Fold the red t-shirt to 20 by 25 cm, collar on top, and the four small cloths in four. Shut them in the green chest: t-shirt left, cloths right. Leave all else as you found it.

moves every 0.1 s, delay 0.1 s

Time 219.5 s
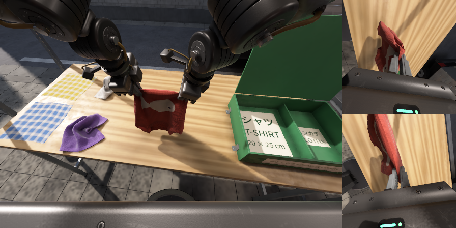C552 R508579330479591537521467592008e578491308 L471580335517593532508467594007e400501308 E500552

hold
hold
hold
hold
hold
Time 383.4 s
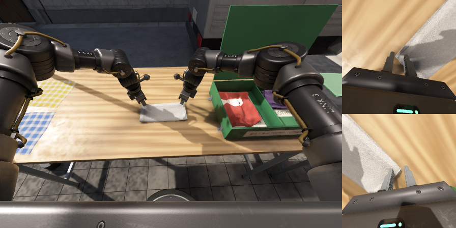C552 R517638381486597522546487588028e573551330 L458638377512597520555510417026e410540326 E500552

R506478498499515500500 L489477503501495502500
R504476495499516499504 L489473501501494502503
R503483494498516500500 L488476499500493502500
R501492494498515501500 L486480499500493502500
R501498494497515502500 L484483499500492501500e493486495
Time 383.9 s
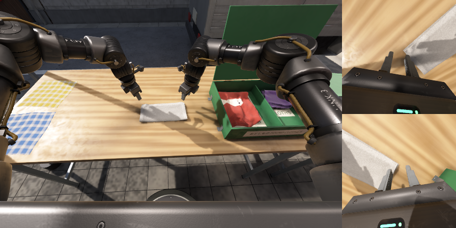C552 R520628380492597522568489573037e573546330 L452626379507597522562513423032e407533324 E500552

R500500493496514502503 L482484497500491501505e491486494
R500500493496514502500 L481484496500490501500
R500501492497514502500 L479485494499490501500
R500501492497514503500 L477486494499490501500
R500502491496514503504e502499500 L476487493500490502504
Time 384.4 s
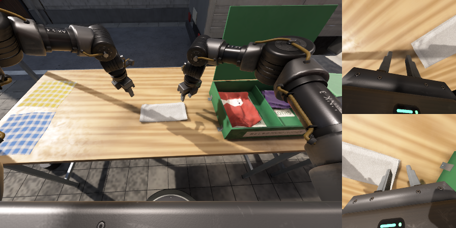C552 R520628376493598519584495554040e573547330 L442619377502597523574514434037e402527321 E500552

R500502490496514503500e501492499 L476488492500491501500
R499502490497514503500e502490499 L474488491500491501500
R499504488496514503500 L471490489499490501500
R498502489496514503504 L470488490500490501505
R499506488496514503500 L469493488499490501500
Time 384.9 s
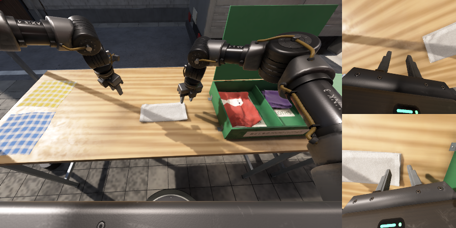C552 R520630371492599514595503531048e574545330 L429612372497597522584515448045e393523316 E500552

R499505489497514502500 L469493488500491502500
R498506489497513502500 L470495487500491502500
R498506490497511502500 L473496488500493501500
R499505492498508502500 L478497491499494500500e487496490
R499504494498506501503 L485499493499496500503
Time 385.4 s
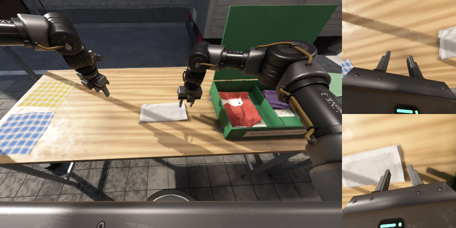C552 R519632365491599510599508509048e576549330 L414610366492597521590516461046e383521309 E500552

R500502496499503501500 L492500496
hold
R500500500
hold
hold
hold
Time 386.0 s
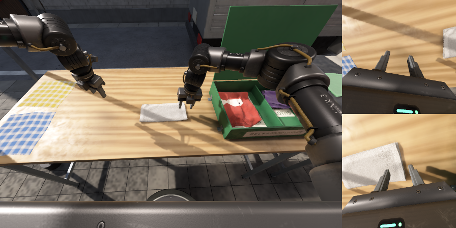C552 R519634364490599510599509505051e577551330 L411610365491597520591516463049e380521307 E500552

hold
R500505500
R499511500
R499515500
R499514500
R500509500
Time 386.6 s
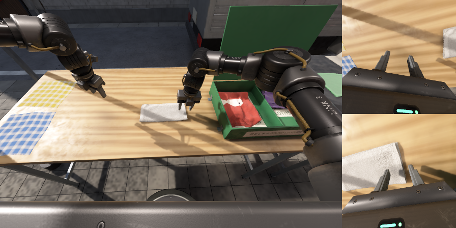C552 R518638364491599510599509505051e576553330 L411610365491597520591516463049e381521307 E500552

hold
hold
hold
R500502500
R500504500
R500506500
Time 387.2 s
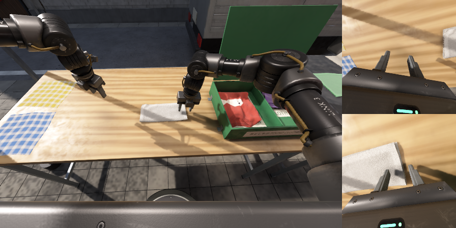C552 R518640364490599510599509505051e576555330 L411610365491597520591516463049e381521307 E500552

R500506500
R500507500
R500507500
R500505500
R500503500
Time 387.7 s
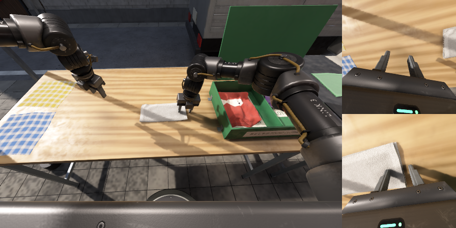C552 R518643364491599510599509505051e575557330 L411610365491597520591516463049e381521307 E500552

R500503500
R500502500
hold
hold
R499502500500501499487
R498502500
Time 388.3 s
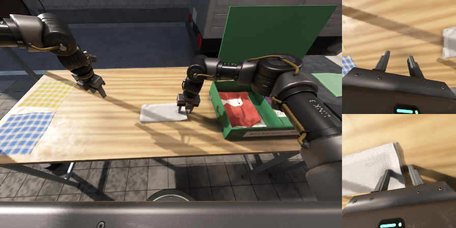C552 R518644365490599510599509505051e575558330 L411610365491597520591516463049e381521307 E500552

R497502500500500500474
R497502500
R498502500500500500490
R498502500500500499490
R498503500500500499491
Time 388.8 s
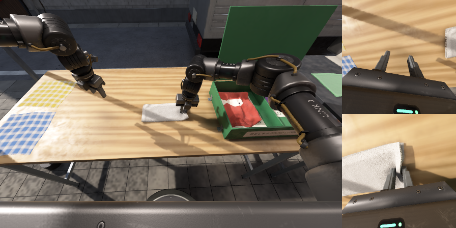C552 R517644365490599510599509505019e574558330 L411610365491597520591516463049e381521307 E500552

R498503500500500499492
R498502499500500500494
R499502500500500500495
R500503500500500500495
hold
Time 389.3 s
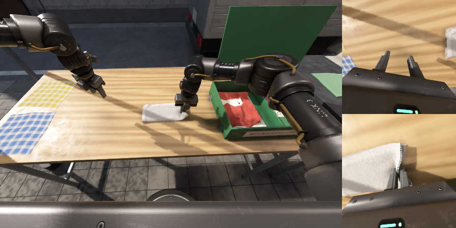C552 R516644365490599510599509505007e573558330 L411610365491597520591516463049e381521307 E500552

hold
R500497500
R499494500500499499500
R497489499501498499500
R495485499502498499500
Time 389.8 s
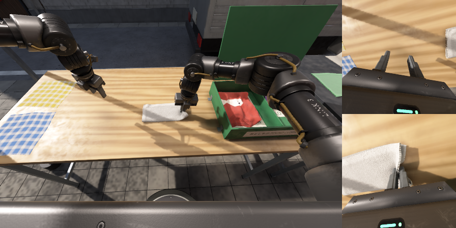C552 R515642364491599510599508506006e573557330 L411610365491597520591516463049e380521307 E500552

R493481499502498500500
R492480499502497500500
R491481499502497500500
R489483499502498499500
R486483499502498499500
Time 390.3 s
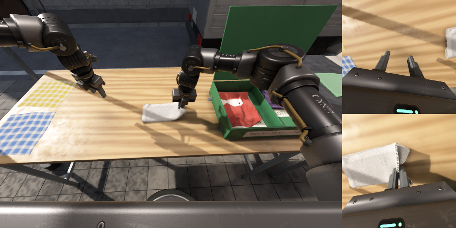C552 R512633364491599514599508510006e571552331 L411610365491597520591516463049e380521307 E500552

R484483500502498500500
R482485499502498500500
R481487499502498500500e484483499
R481491499502498500500e481482499
R480494499503498500500e481488499
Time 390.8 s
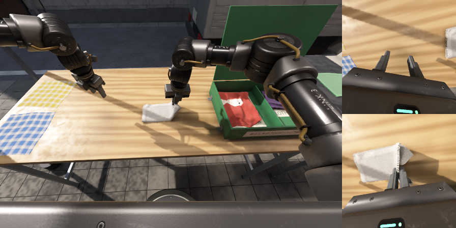C552 R503625364491598517599507513006e564545330 L411610365491597520591516463049e380521307 E500552

R480497499e481496499
R480500499502499500500e482498498
R479500500502500500500e481500498
R478500499503500500500
R478500498503500500500
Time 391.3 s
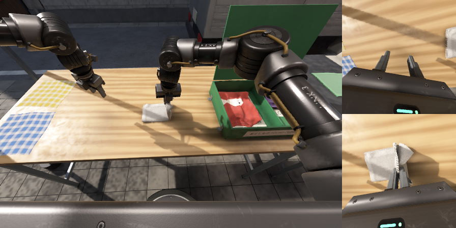C552 R492624363491597520599506515006e555542330 L411610365491597520591516463049e381521307 E500552

R478501498
R480501499502500501500
R481503499
R481507499502500500500
R482511499501501500500
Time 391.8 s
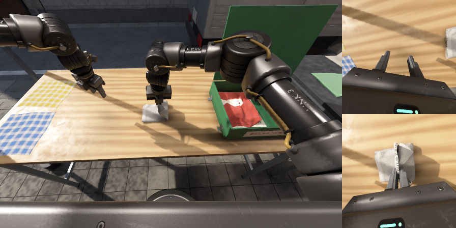C552 R482625363491597524599506514006e545544328 L411610365491597520591516463049e381521307 E500552

R483514499
R483515499
R484515499501500500500
R486515499501501500500
R487514500501501501500
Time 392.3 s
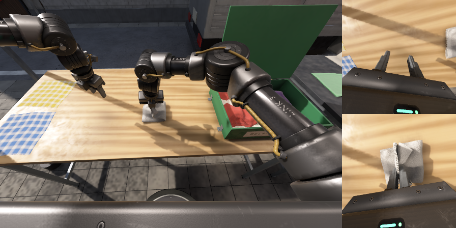C552 R473633362491597525599506513006e535549326 L411610365491597520591516463049e381521307 E500552

R489512500
R493510499
R495507499500501500500
R497504500
hold
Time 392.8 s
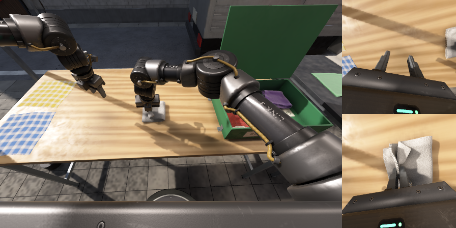C552 R469638362491596525599506511006e529553324 L411610365491597520591516463049e381521307 E500552

hold
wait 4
R498499498500500501520
R496498495501499501500
R492497491501499503500e504505502
R489497488501500505500e506509503
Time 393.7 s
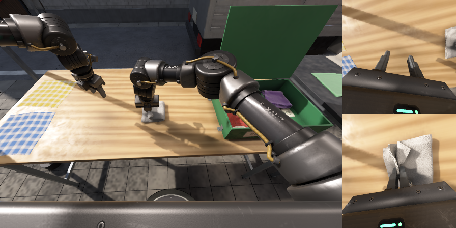C552 R468638361490596525599507512010e529554324 L411610365491598520591516463049e381521307 E500552

R486497487501500506500e507509502
R485496488501500505500
R487494492500500504500
R492493494499500503500
R497489498
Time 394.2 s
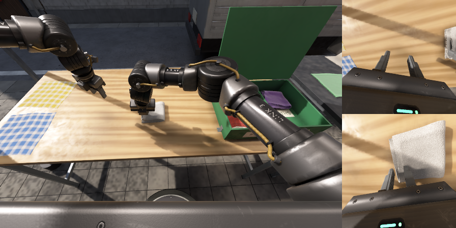C552 R461637356482595527598515512026e531557324 L411611365491598520591516463049e380521307 E500552

R501486500499500500503
R504484502
R505482503
R505484503
R504489502499500499500
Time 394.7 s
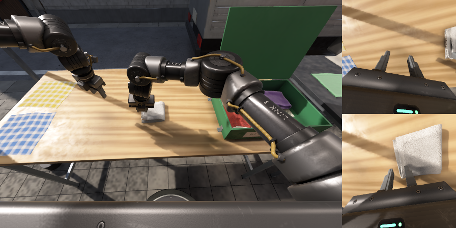C552 R462630356481595526598516512029e532553325 L411611365491597520591516463049e381521307 E500552

R503495501
hold
hold
hold
R507499502499500500507
R516498504498500499521
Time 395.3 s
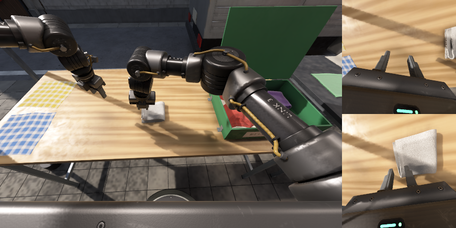C552 R463627356482595525598515511029e533551325 L411611365491597520591516463049e381521307 E500552

R529498507496501499500
R537499509495501498513
R542502511494501498500
R540506510494501497500e527498506
R534515509494500498500e521498504
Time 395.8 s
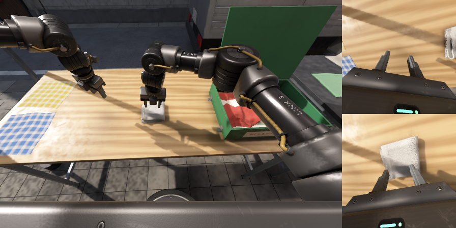C552 R477626360485597518599514510056e544551328 L411611365491597520591516463049e380521307 E500552

R525522507495500498500
R514522504
R506519502
R501510501
R500504500
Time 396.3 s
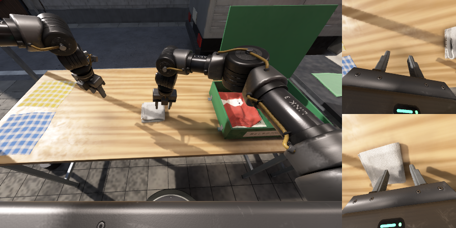C552 R488635363487598512599512508056e550553330 L411610365491597520591516463049e380521307 E500552

hold
hold
R500503500
R500507500
R500511500
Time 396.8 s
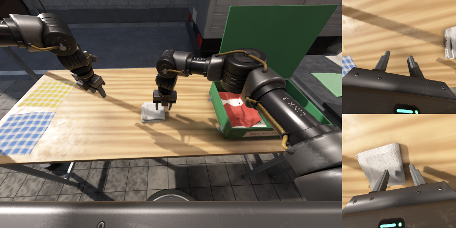C552 R488636363487598512599512508056e550554330 L411610365491597520591516463049e381521307 E500552

R500512500
R500512500
R500512500
R500510500
R499506500
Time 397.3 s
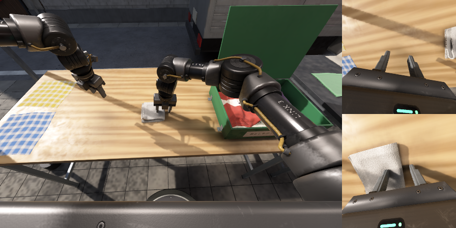C552 R488642364487598512599512508056e549558329 L411610365491597520591516463049e381521307 E500552

R500502500
hold
hold
hold
R499502500500500499486
R496502500
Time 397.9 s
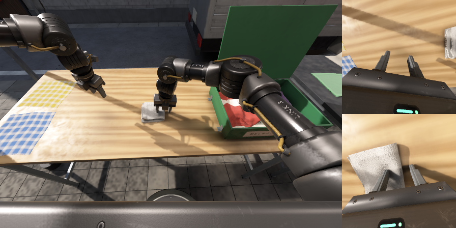C552 R488643364487598512599512508056e549559329 L411610365491597520591516463049e381521307 E500552

R494502499500500500474
R495502499
R496503500500500499490
R494502499500500499490
R494502499500500499490
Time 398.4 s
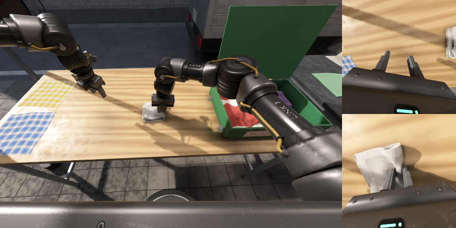C552 R485642364487598512599512508019e547559329 L411610365491597520591516463049e380521307 E500552

R493502499500500500490
R494503500500499500493
R496502500500500500494
R498502499499500500495
R499503499499500500495
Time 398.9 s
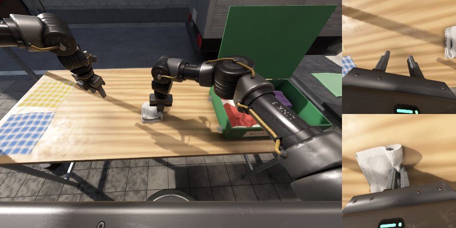C552 R483642364487598513599512508009e544559329 L411610365491597520591516463049e380521307 E500552

R499503499500500500495
R499503499500500500500
hold
R500499500500500500500
R500494500500499500500
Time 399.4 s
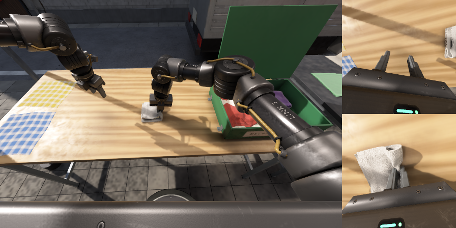C552 R483642364487598513599512508009e544558328 L411610365491597520591516463049e380521307 E500552

R499488500500498500500
R500478499501496499500
R502469499502495499500
R504464499504493498500
R505462499506490497500
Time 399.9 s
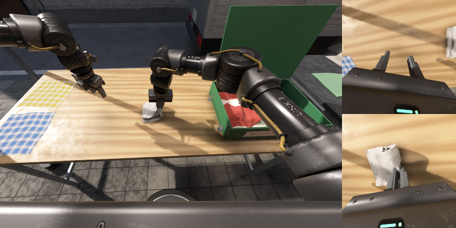C552 R484632363487598514598511514008e545553329 L411610365491598520591516463049e381521307 E500552

R507463499507488495500e505461498
R509465499507487494500e505455496
R512466498508486494500e507456495
R514467498508486494500e511463495
R516471498507486494500e514471495
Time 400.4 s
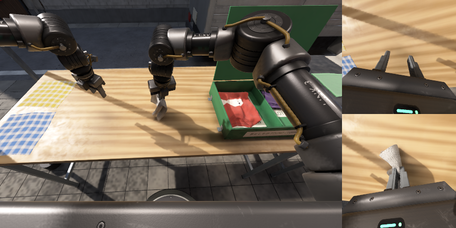C552 R488614363492597525593499536008e549534328 L411610365491598520591516463049e381521307 E500552

R517472498507487495500e514469493
R519475498507487494500e515466491
R522476497507487494500e516469491
R526479497505487493500e521477493
R531481497504487493500e525480493
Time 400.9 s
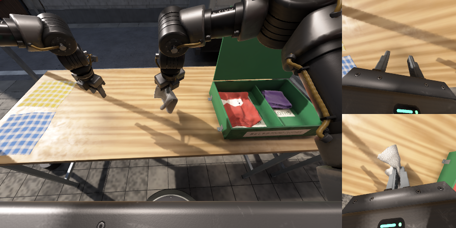C552 R498600362494593535582484555008e557518324 L411610365491598520591516463049e381521307 E500552

R537482498504487493500
R539484497505488493500
R539486497504489493500
R536488497503490494500
R529492498503493496500
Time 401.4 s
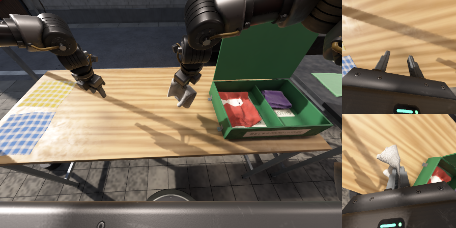C552 R516592360497591541566471569008e572509321 L411610365491598520591516463049e380521307 E500552

R521496499502495497500
R511498499501497498500
hold
hold
hold
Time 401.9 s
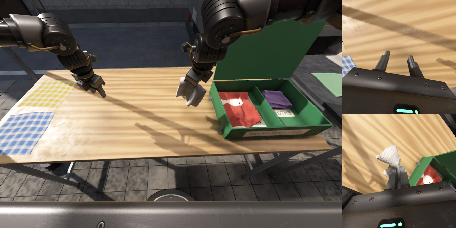C552 R523590360498590543561467572008e581508318 L411610365491598520591516463049e380521307 E500552

hold
hold
hold
hold
hold
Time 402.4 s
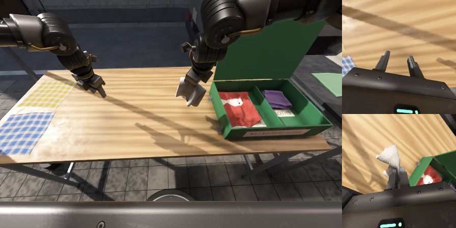C552 R523590360498590543561467572008e581508318 L411610365491597520591516463049e380521307 E500552

hold
hold
hold
hold
R500500500
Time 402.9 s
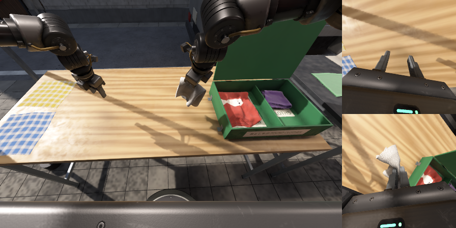C552 R523590360498590543561467572008e581508318 L411610365491597520591516463049e381521307 E500552

hold
hold
hold
hold
R508498498501497498500e505494496
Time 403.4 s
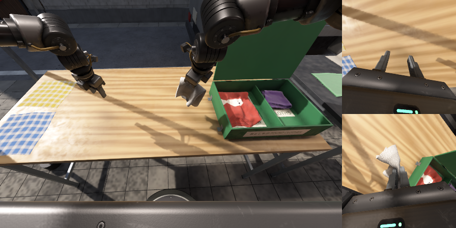C552 R523590360498590543561467572008e581508318 L411610365491597520591516463049e381521307 E500552

R518495496502495496500
R529492494503493495500
R537491492503492494500
R542490491504491492500e533491483
R545490491504490491500e532483476
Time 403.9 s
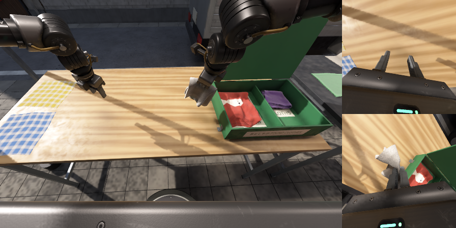C552 R536587357500588547551460576008e589505315 L411610365491598520591516463049e381521307 E500552

R546491490504490491500e534484474
R546492489504489492500e537492475
R546494489503490492500
R547495490503491492500
R548496490502492493500
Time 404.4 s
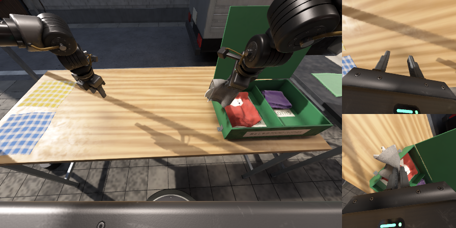C552 R559583352503585553530449580008e608500303 L411610365491598520591516463049e381521307 E500552

R547496490502493493500
R546496489502493494500e541512468
R547496489502493493500e541514465
R547497489502493493500e540518463
R548498489501493493500e539523462
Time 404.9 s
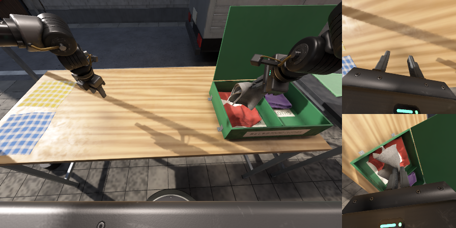C552 R583581347506582556514443581008e630506287 L411610365491598520591516463049e381521307 E500552

R546497489501493494500e537526461
R547498488501493494500e534529459
R547499487502494494500
R546499487501495494500
R546499486501496495500
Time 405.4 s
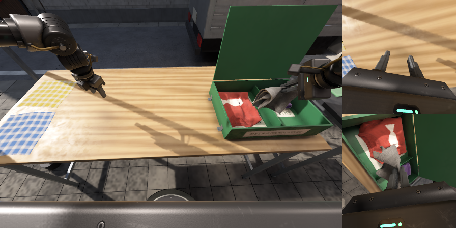C552 R607581341507580559499441581008e648520267 L411610365491598520591516463049e380521307 E500552

R544500486500497496500
R537501487500498498500
R529501489500498498500
R525500491500498498500
R523500492e503512482
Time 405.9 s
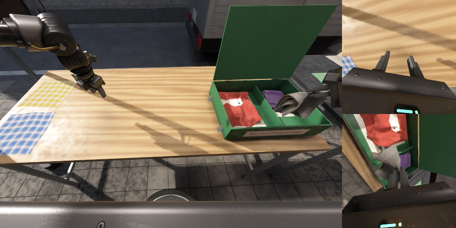C552 R626581335507580559493441580008e657538250 L411610365491597520591516463049e380521307 E500552

R520500493500499498500e502506484
R513500496
hold
R501500500
hold
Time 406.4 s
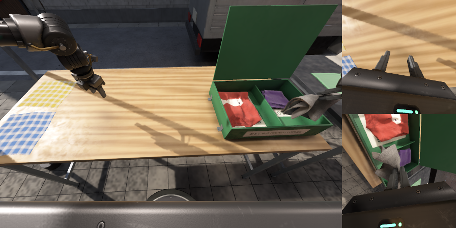C552 R633582333508580559491441580008e658543244 L411610365491597520591516463049e380521307 E500552

hold
hold
hold
hold
hold
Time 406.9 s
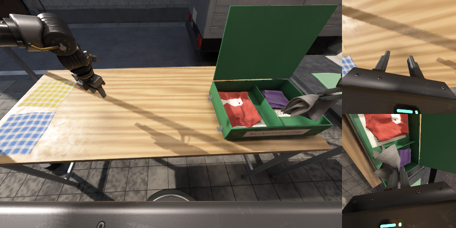C552 R633581333508580560491441580008e658542244 L411610365491597520591516463049e380521307 E500552

hold
hold
hold
hold
hold
